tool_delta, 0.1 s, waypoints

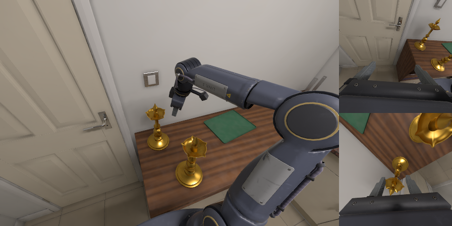R 33 392 478, -13 95 28, -33 23 -92, 56. L -366 430 17, -5 59 80, 98 -11 14, 110. Base. Head -19 41. Camera 1597, 0 66 75, 100 0 0

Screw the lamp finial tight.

R518506495503497497500 L500499501500500500500 B500500500 E505499
